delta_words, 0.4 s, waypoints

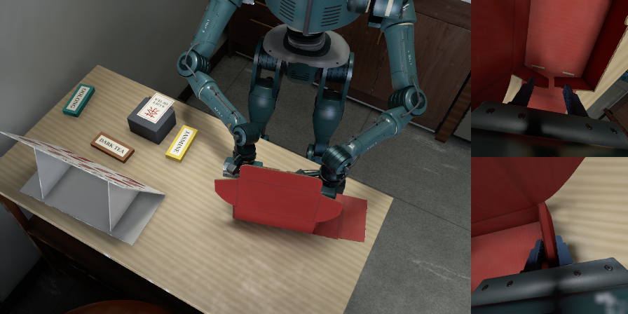R 29 1281 744, -7 87 -49, -98 4 21, 25. L 268 1234 706, -3 100 -2, 22 2 97, 56. Base. Camera 1314, 1 82 57, 100 -1 0

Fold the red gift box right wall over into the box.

R left 4 up 1 near 3 tipnear 1 ccw 2 tipright 4 close 17 L right 2 down 15 away 1 tipaway 1 tipright 1 open 1 B500500500
